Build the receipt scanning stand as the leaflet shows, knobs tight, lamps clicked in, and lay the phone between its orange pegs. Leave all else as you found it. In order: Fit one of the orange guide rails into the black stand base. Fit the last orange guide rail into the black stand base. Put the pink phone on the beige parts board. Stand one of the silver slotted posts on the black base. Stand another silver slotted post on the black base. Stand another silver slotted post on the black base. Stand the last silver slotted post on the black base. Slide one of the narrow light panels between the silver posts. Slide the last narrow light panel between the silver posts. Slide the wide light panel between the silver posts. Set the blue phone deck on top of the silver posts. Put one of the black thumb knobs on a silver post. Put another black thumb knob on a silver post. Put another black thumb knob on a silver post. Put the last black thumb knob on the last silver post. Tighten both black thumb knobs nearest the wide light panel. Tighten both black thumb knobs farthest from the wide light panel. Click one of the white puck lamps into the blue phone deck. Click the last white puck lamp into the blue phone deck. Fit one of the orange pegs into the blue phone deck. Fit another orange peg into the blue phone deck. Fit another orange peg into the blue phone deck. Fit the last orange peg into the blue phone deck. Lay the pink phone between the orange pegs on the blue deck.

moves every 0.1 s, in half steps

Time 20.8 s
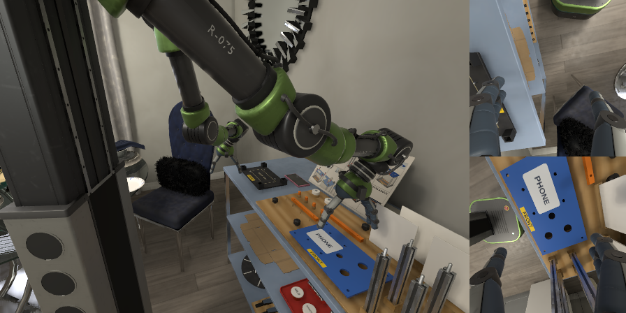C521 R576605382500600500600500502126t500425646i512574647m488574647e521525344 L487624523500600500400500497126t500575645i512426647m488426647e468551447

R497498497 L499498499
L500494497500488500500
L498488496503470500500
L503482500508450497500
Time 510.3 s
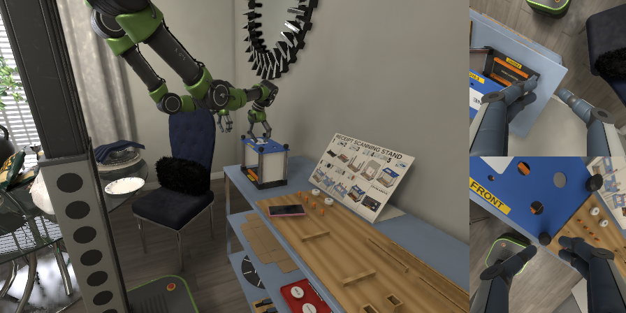C521 R532582519517598492589481459033t500474645i512525647m488524646e479522452 L483585585511599489434516574033t500525645i512476646m488475647e419538528

L347500532503462506500
L347502532504462507500
L347500532504464507500
L347502532504464507500
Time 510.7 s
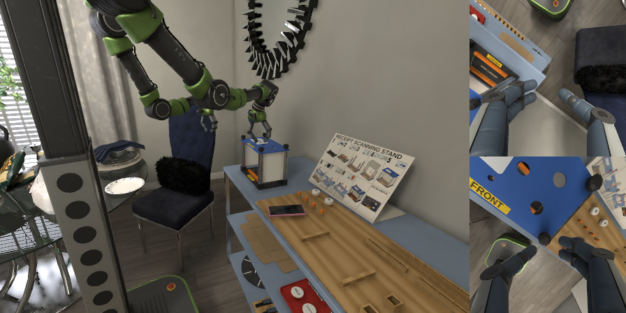C521 R532582519517598492589481459033t500474645i512525647m488524646e479522452 L460585591510599493421513559033t500525645i512476646m488475647e407544525

L345500530503464506500
L347500532502462507500
L347500532502462507500
L347500532502462507500
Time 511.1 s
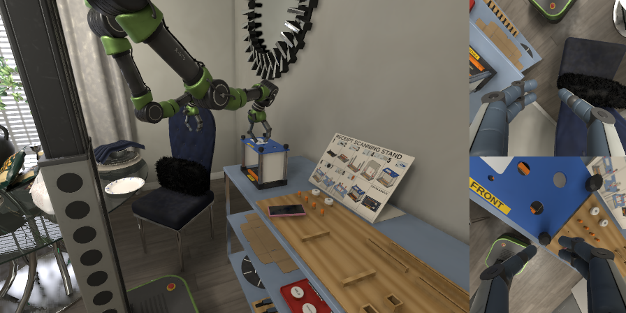C521 R532582519517598492589481459033t500474645i512525647m488524646e479522452 L436585596509600496410510543033t500525645i512476646m488475647e397547522

L347500532503464508500
L347502532503464508500
L347502532502464507500
L347502532502464507500
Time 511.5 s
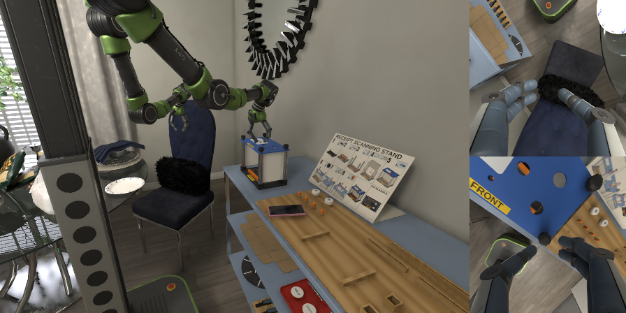C521 R532582519517598492589481459033t500474645i512525647m488524646e479522452 L413586602506600499403506524033t500525645i512476646m488475647e391548521

L347500532502462507500
L347500532502462507500
L350500532502464507500
L361500529502468507500
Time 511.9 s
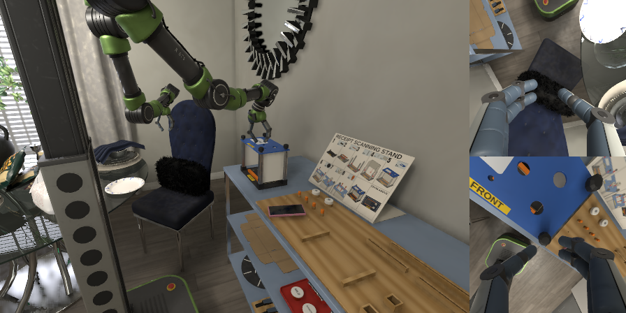C521 R532582519517598492589481459033t500474645i512525647m488524646e479522452 L389586607503600500400503505033t500525645i512476646m488475647e386548524

L378500525502472507500
L403500519500478506500
L427498514500484503500
L456498506500490503500
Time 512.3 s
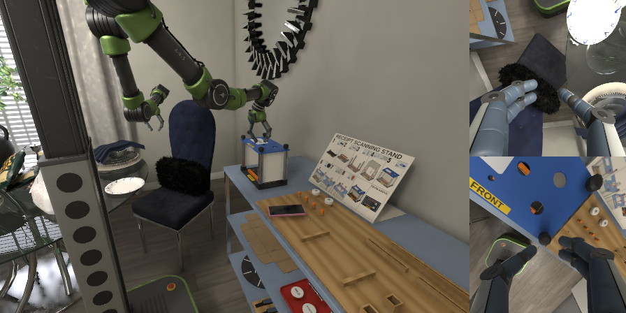C521 R532582519517598492589481459033t500474645i512525647m488524646e479521452 L372587611501600500400501492033t500525645i512475646m488475647e383547528

hold
hold
L496498499
hold
hold
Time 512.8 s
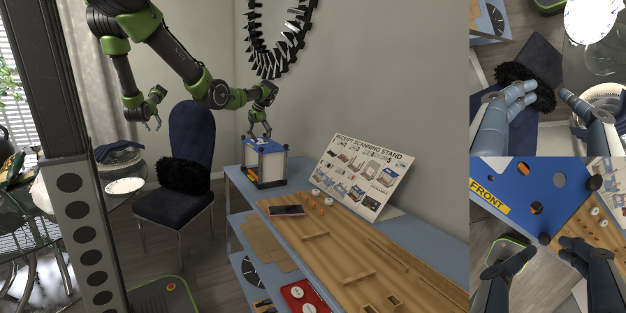C521 R532582519517598492589481459033t500474645i512525647m488524646e479521452 L369587612500600500401500489033t500525645i512475646m488475647e382546528

hold
B506500502
B515499505
B527499509
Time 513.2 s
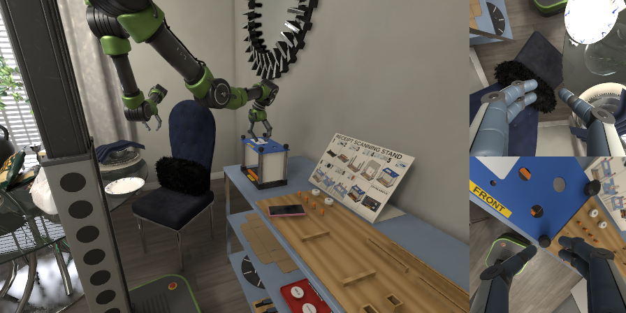C521 R533581521518598492589480460033t500474645i512525647m488524646e481521454 L370586613500600500401500488033t500525645i512476646m488475647e384546530

B536499512
B545499514
L507500501 B549498516
B552498517
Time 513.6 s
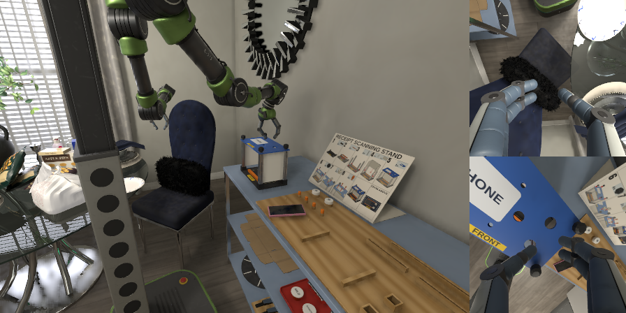C521 R548582536518598492591481464033t500474645i512525647m488524646e496521465 L381587621500600500401500484033t500525645i512475646m488475647e396546537

B551498517
B548499516
B541499514
B533499512
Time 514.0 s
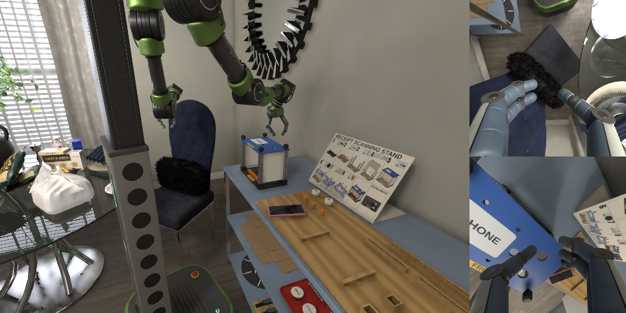C521 R561582551518598493593481468033t500474645i512525647m488524646e512522478 L390587629500600500402500480033t500525645i512475646m488475647e409546546

B524499508
B513500504
hold
hold
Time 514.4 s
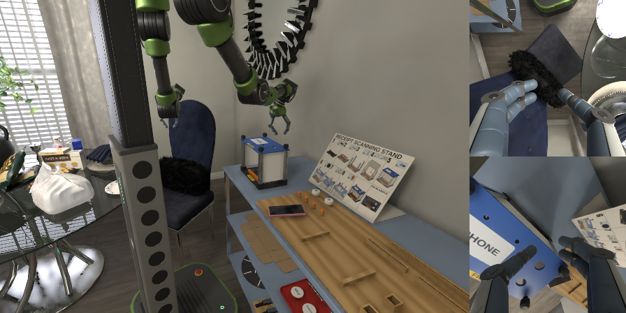C521 R563582555518598493593481469033t500474645i512525647m488524646e517522483 L392587631500600500402500479033t500525645i512475646m488475647e414547549

hold
hold
hold
R508504497500502500500t500499500i500501500m500502500
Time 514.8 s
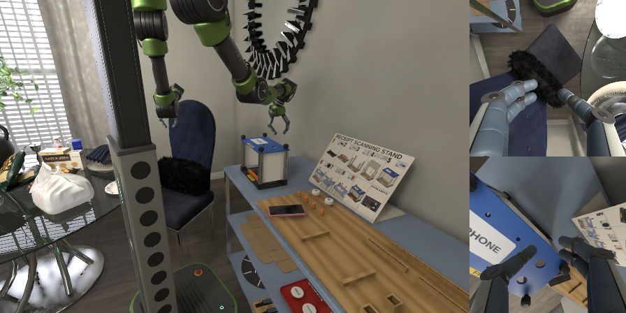C521 R563582555518598494593481469033t500474645i512525647m488524646e517521483 L392587630500600500402500479033t500525645i512475646m488475647e413546549

R523508478501516501500t500490500i500509500m500510500
R543516458501534501500t500489500i500511500m500511500
R564526434503556503500m500509500
R578534420503572506500
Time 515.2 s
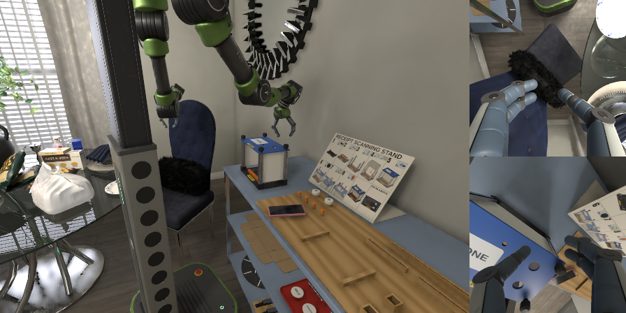C521 R570584549516598491586482452053t500464645i512535647m488534646e519523480 L392587631500600500402500479033t500525645i512475646m488475647e414546549

R583544411503582506500
R586550408504586504500 L500498497
R582554407506586503500
R575558406506586503500
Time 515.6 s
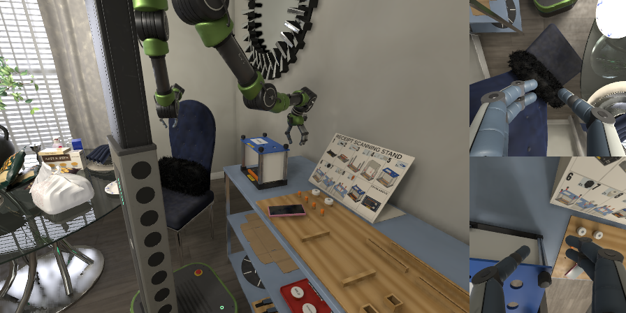C521 R583592536508599488556485419055t500463645i512536647m488535646e523526472 L392587630500600500402500479033t500525645i512475646m488475647e413546549

R568562402507586501500
R559568399507588501500
R551572399507588501500
R542578400507588501500
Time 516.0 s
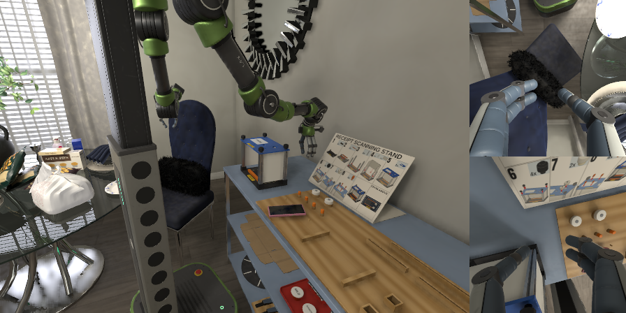C521 R592603521500599489514489402055t500463645i512536647m488536646e524531462 L392586630500600500402500479033t500525645i512475646m488475647e413546549

R534584400507586498500
R525588400506586497500
R521588402507586496500
R517588403507584496500
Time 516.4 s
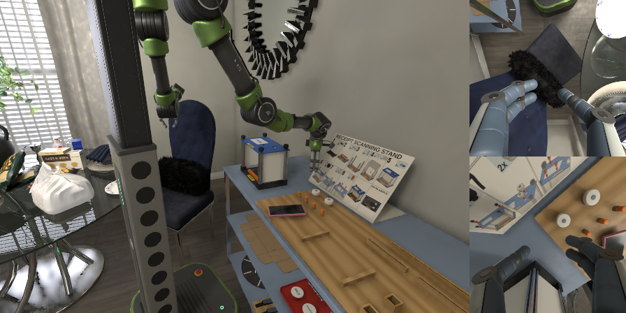C521 R596616506497600493468492406055t500463645i512536647m488536646e520537453 L392587630500600500402500479033t500525645i512475646m488475647e413546549

R514580412505576494500
R512574423504566496500
R508562445503548497500
R503554465501532499500
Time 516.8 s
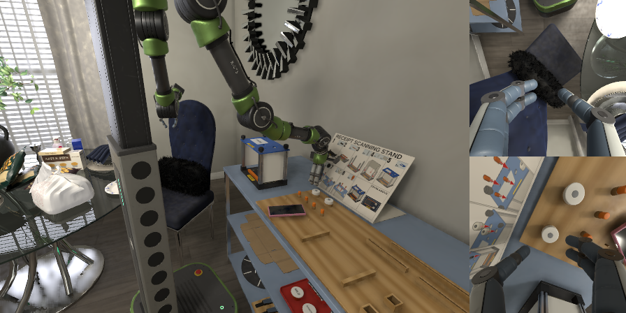C521 R598628495496600497438495422055t500463645i512536647m488536646e517540448 L392586630500600500402500479033t500525645i512475646m488475647e413546549

R502540483
R500528492500508497500
R498518496
R497512497
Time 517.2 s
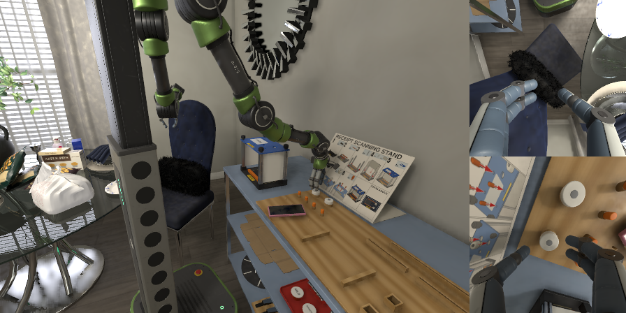C521 R598633494497600497434495425055t500463645i512536647m488536646e518539448 L392587631500600500402500479033t500525645i512475646m488475647e413546549

hold
hold
hold
hold
R500498497
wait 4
R497508497
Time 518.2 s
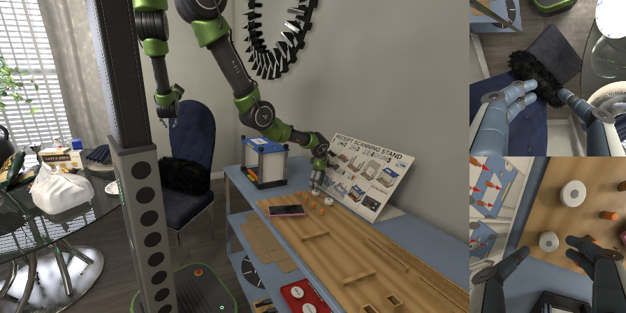C521 R598633494497600497434496425055t500463645i512536647m488536646e518539448 L392587630500600500402500479033t500525645i512475646m488475647e413546549

R497516497
R496524499
R497526497
R499522499
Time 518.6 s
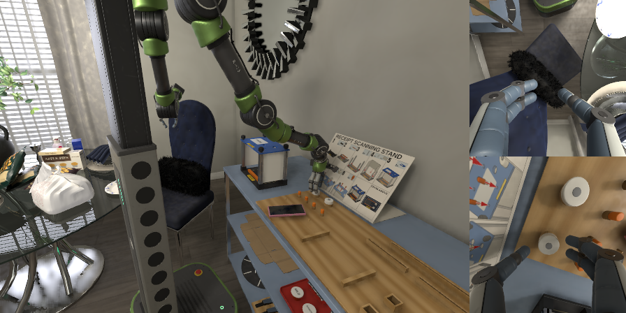C521 R598636494497600497434496425055t500463645i512536647m488536646e520538449 L392587630500600500402500479033t500525645i512475646m488475647e413546549

R500518497
R497512497
R497508497
hold
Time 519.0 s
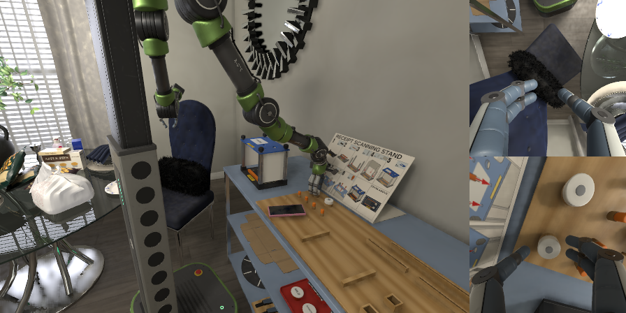C521 R598639494497600497434496425055t500463645i512536647m488536646e522537450 L392587630500600500402500479033t500525645i512475646m488475647e413546549

R499500499
hold
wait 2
Rt500504500i500496500m500496500
Rt500505500i500495500m500495500
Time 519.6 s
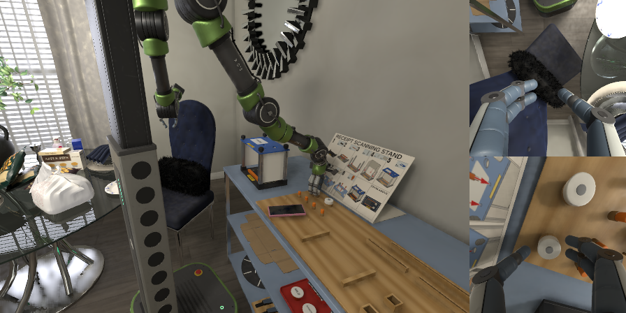C521 R598639494497600497434496425052t500465645i512534647m488534646e522536450 L392587630500600500402500479033t500525645i512475646m488475647e413546549

Rt500505500i500495500
Rt500505500i500495500m500495500
Rt500505500i500495500m500495500
Rt500505500i500495500m500495500
